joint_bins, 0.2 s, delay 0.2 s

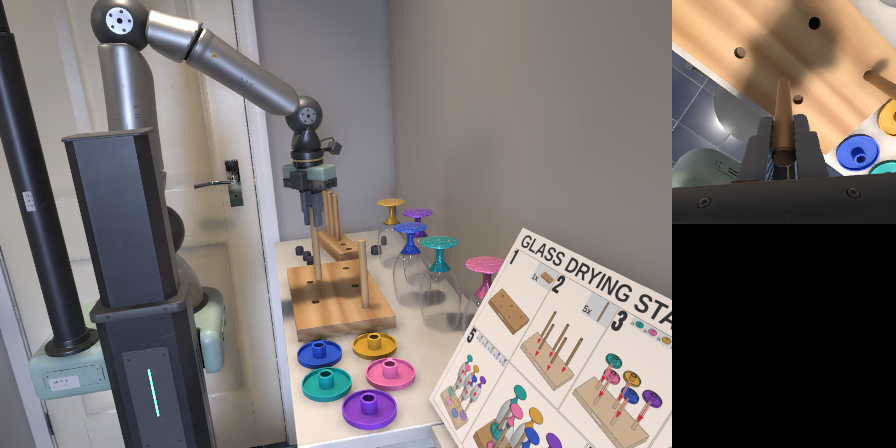R joints 77 -4 -5 130 0 53 -36, 82 -322 205, 1 0 -100, -72 -69 -1, 15. Torso joints 481. Base. Camera -923 -211 489, 95 -15 -28, -18 -98 -8

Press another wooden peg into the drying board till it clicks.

130 130 125 133 128 121 123 0 128 128 128 128
